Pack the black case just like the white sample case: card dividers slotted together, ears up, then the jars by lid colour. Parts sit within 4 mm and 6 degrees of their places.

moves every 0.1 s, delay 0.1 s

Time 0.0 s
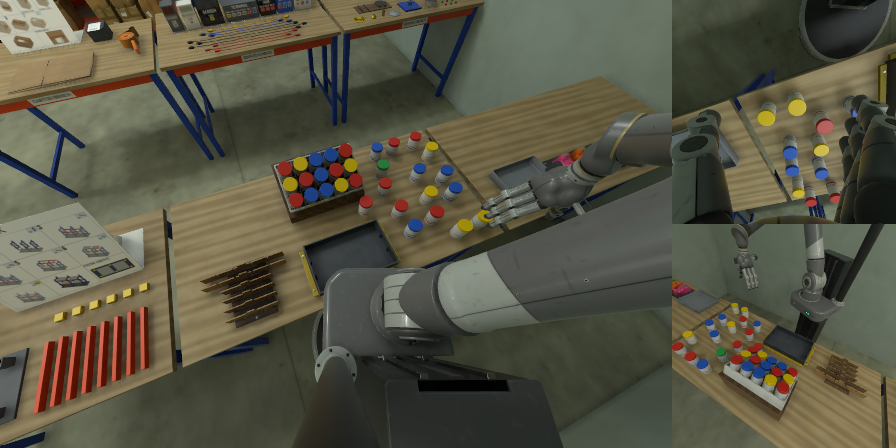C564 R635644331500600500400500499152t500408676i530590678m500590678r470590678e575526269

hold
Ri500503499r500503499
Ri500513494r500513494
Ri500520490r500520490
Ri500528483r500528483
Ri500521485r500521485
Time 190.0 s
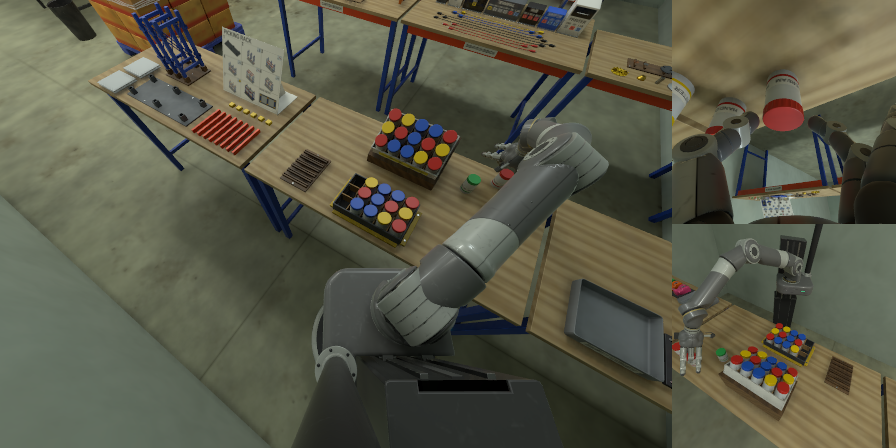C564 R686693411536591520460496591059t500458676i530623658m500540678r470625657e608586325

R500505500t500503500i500501499m500497500r500499500
Rt500505500m500496500r500499500
Rt500502500m500496500
Rt500509498i500495504m500485496r500497503
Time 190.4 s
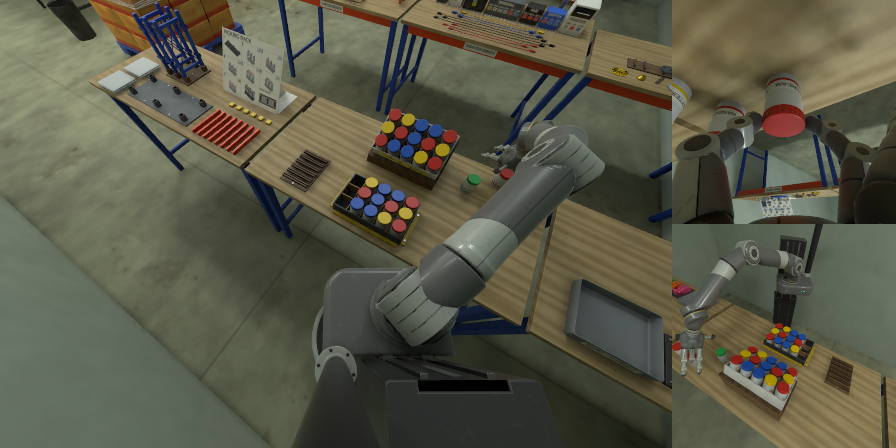C564 R686694411536591520460496591050t500462676i530624657m500535678r470623658e608588325

Rt500516496i500493506m500474492r500496504
Rt500519495i500492506m500471491r500492506
R500499500t500520495i500492506m500471491r500492506
R500494500i500492506r500492506
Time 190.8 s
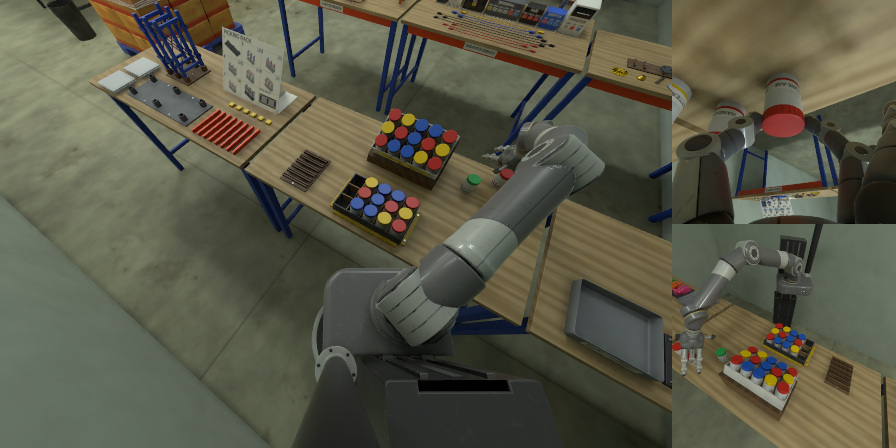C564 R686694411536591520460496591047t500463675i530617663m500533677r470617663e608588325

R499486500i500492505r500492505
R497472499i500492505r500492505
R494460498i500492505r500492505
R488454495i500492505r500492505
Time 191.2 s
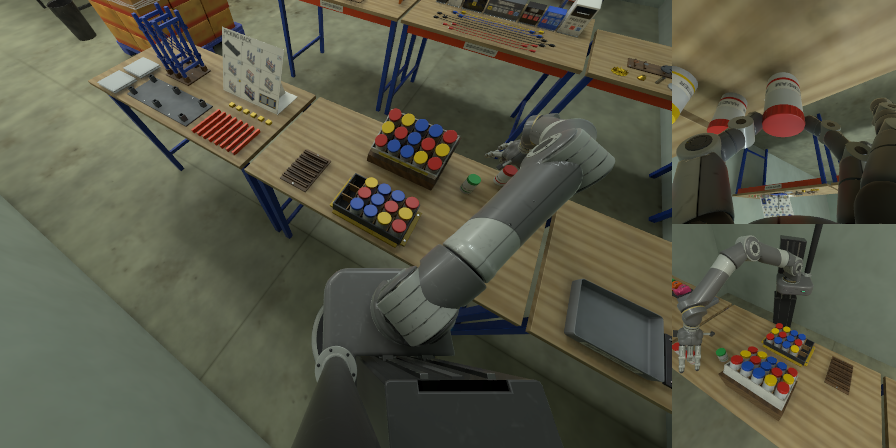C564 R685686410536591520460496591047t500463675i530607670m500533677r470608669e607583324

R482453492i500492505r500492504e490462484
R473458488500501501500i500493503r500492504e485458482
R465466485r500493504e479457484
R457478484499502500500e475459486
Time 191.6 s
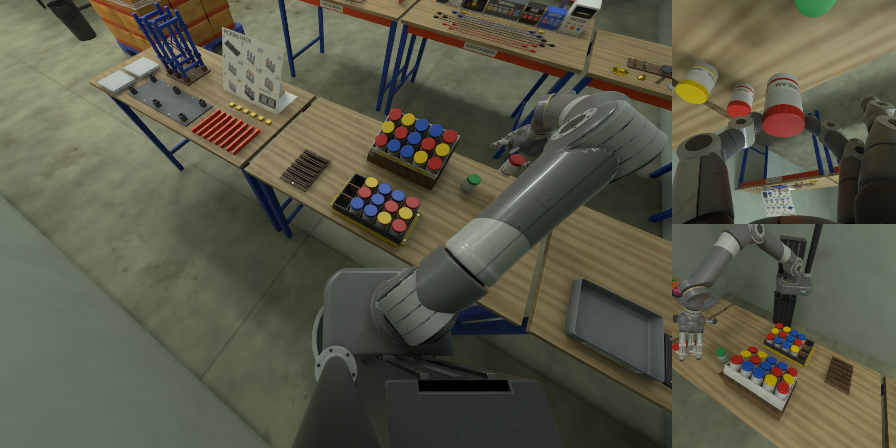C564 R675667406536591520460495592047t500463675i530597675m500533677r470598674e602566318

R453488482i500498501e473463488
R452495481499502501500
R451498480
R451499480499502501500
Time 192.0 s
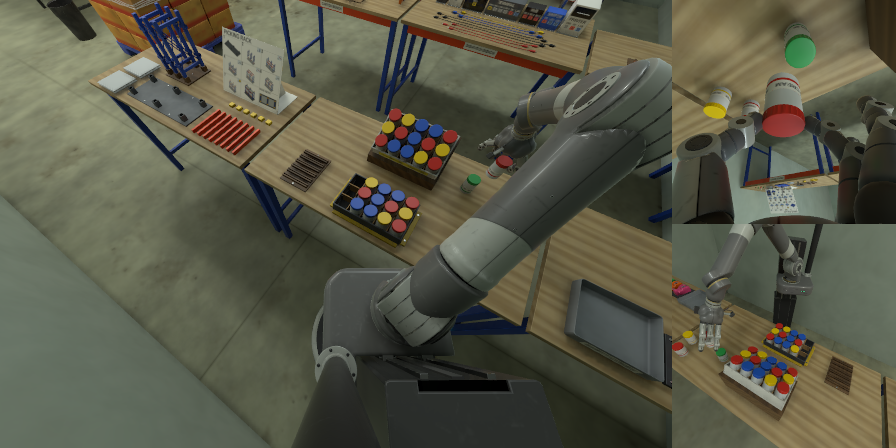C564 R655662398537591519462496593047t500463675i530595676m500533677r470595677e590549312

R450500480
R450500482500502500500
R451500482
R450500484499501501500
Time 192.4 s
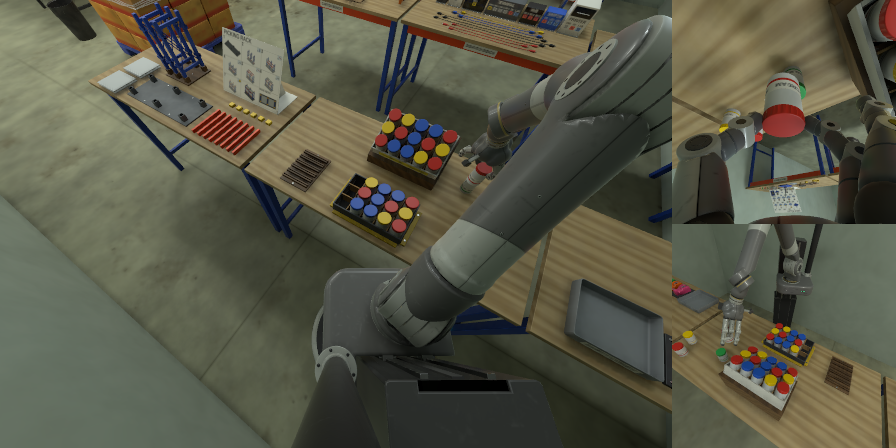C564 R632662389537591519465495593047t500463675i530595676m500533677r470595677e576537308

R450500485499502501500
R450500487
R449500488499501500500e478490491
R448500489499502500500
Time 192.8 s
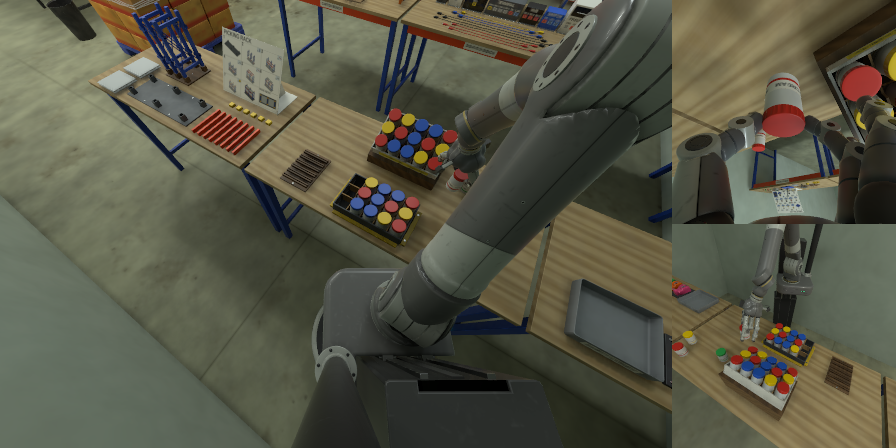C564 R610662382538591518467495594047t500463675i530595676m500533677r470595677e563530304

R449500490
R448500493499501501500
R448500494499501501500
R448500495499502500500
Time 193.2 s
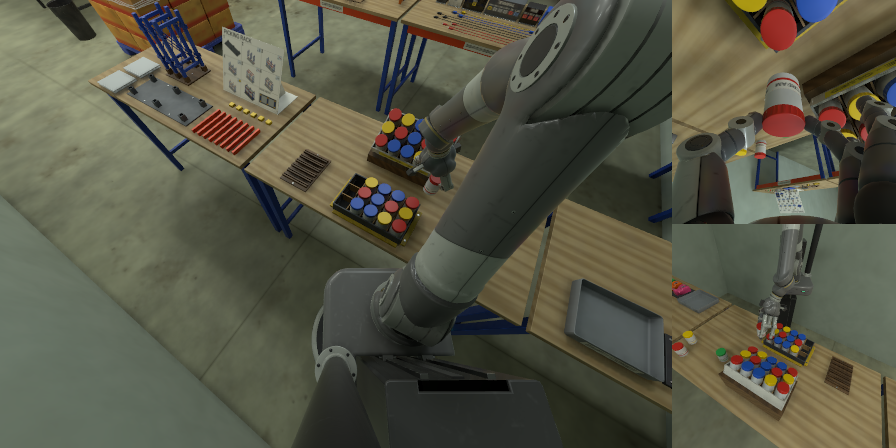C564 R587662378538591517469496595047t500463675i530595676m500533677r470595677e553527300

R448500496
R447500499500501501500
R448500499500501501500
R449500500500502500500
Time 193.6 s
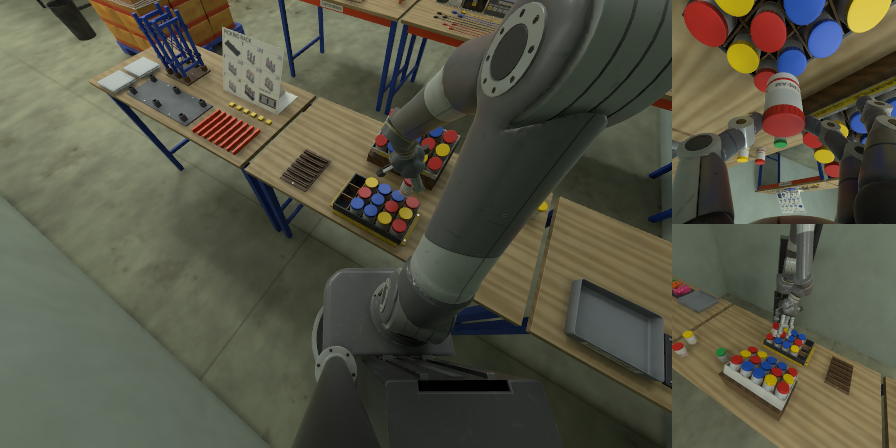C564 R563662377538591516471495596047t500463675i530595676m500533677r470595677e545526300

R448500502
R447500503499501501500
R447500503499501501500
R449501502500501500500e489507515
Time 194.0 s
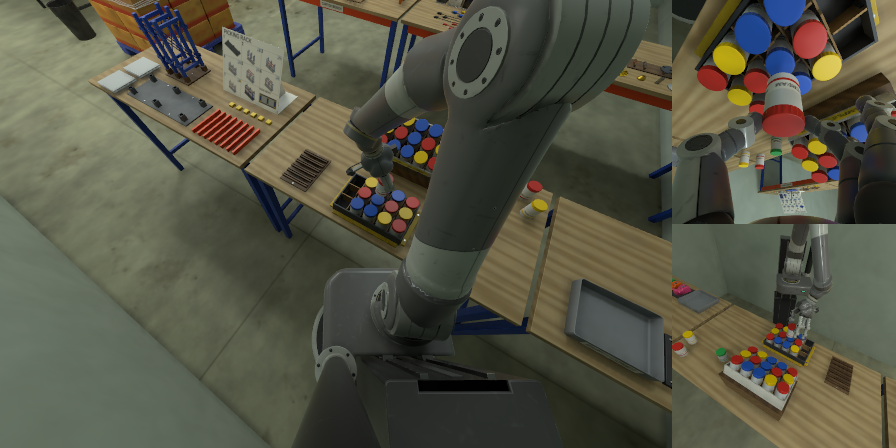C564 R540662378538591515473496596047t500463675i530595676m500533677r470595677e539527303

R449502502500501500500
R449505503500501501500
R450509502500501501500
R460513502500501500500
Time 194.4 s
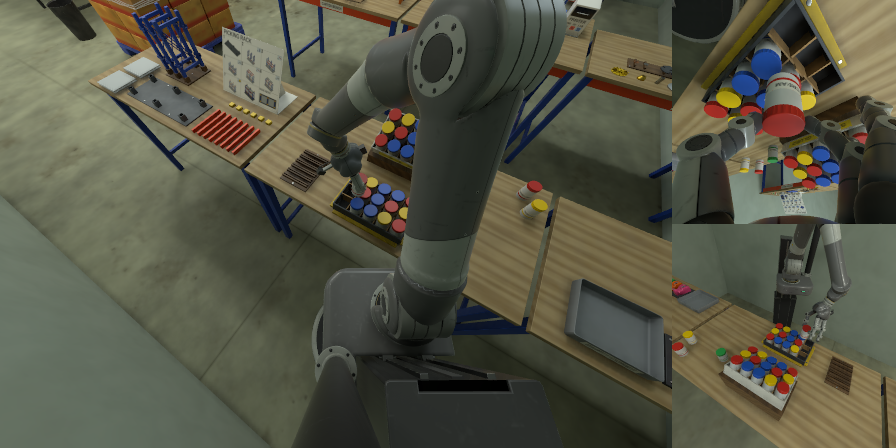C564 R517664379539591514475496597047t500463675i530595676m500533677r470595677e532531311

R472516501500501500500
R485514500
R494510500
R499506500
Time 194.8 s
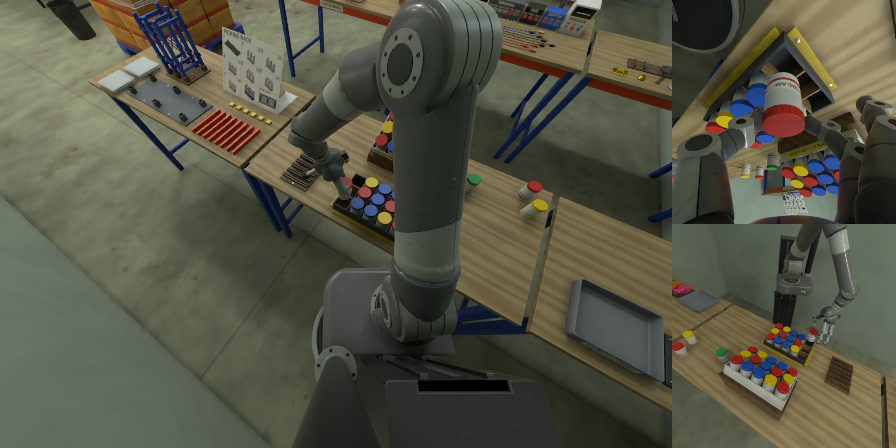C564 R506670379539591513477496597047t500463675i530595676m500533677r470595677e526536319

R500503500
hold
hold
hold
R501504500
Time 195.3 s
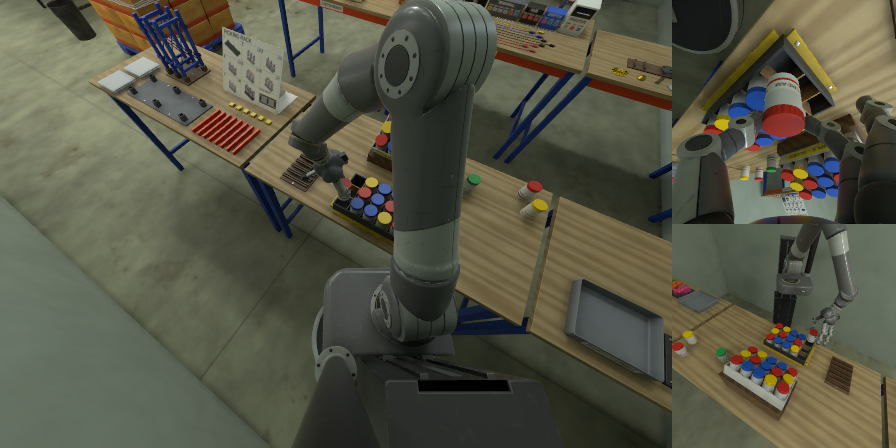C564 R506671379539591513476496597047t500463675i530595676m500533677r470595677e525537320

R501509500
R501511500499500500500
R500513500
R500515500
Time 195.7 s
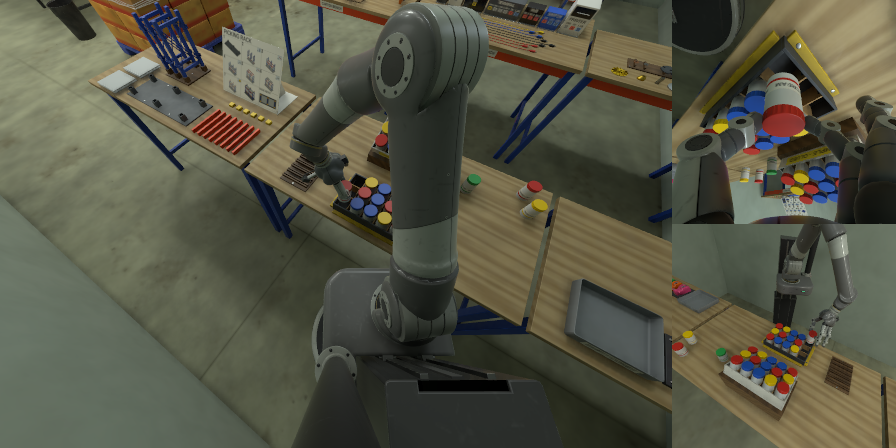C564 R506675379539591513476497597047t500463675i530595676m500533677r470595677e525538322

R500516500
R500517500
R500518500
R500521499
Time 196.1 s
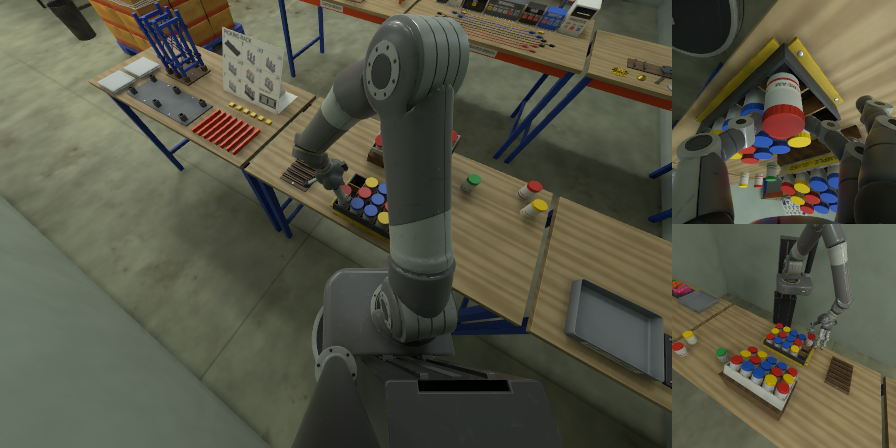C564 R506683379539591512476497597047t500463675i530595676m500533677r470595677e523542326

R500521500
R500517500e499510511
R500512500t500515496m500478494
R501506500t500505499m500492499
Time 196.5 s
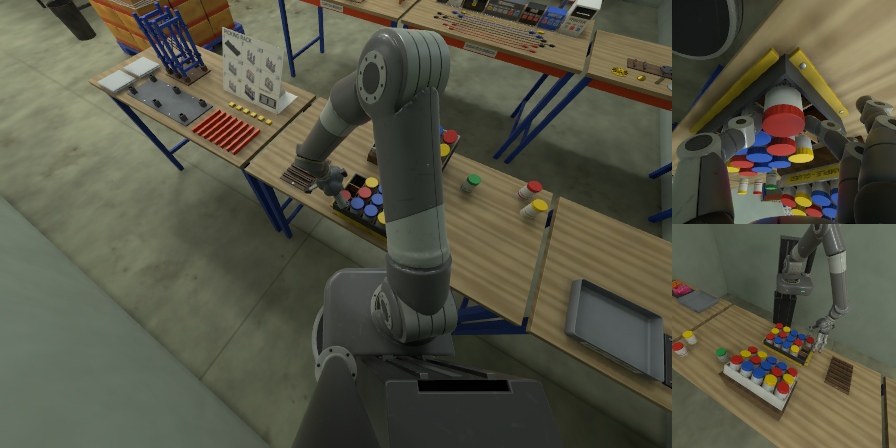C564 R506692379539591512477497597047t500463675i530595676m500533677r470595677e521548332

Rt500499500m500501500
Rt500498500m500502500
Rt500497500m500503500
Rt500496500m500503500
Rt500494500i500515492m500506500r500515492
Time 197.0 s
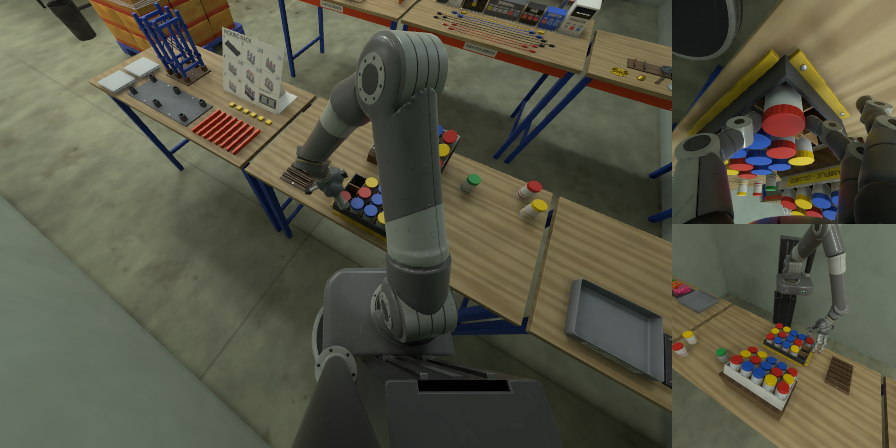C564 R506693379539591513476497597052t500461676i530595676m500536678r470595677e521549333

Rt500496500i500517491m500505500r500520488
Ri500519488r500521487
R500499500i500516489r500515489
R500494500i500513490r500510492
